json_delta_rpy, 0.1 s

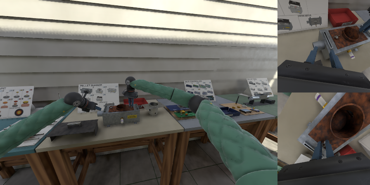R 904 -93 136, 0 0 -100, 53 85 0, 13. L 846 177 156, 66 -38 -65, -50 -87 0, 41. Base. Camera 156 -16 493, 93 -18 -31, -19 -98 0

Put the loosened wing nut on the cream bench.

{"right": {"position": {"x": -1.1, "y": -0.8, "z": 5.9}, "rotation": {"roll": -0.1, "pitch": 0.0, "yaw": -1.0}, "grip": 0.00}}
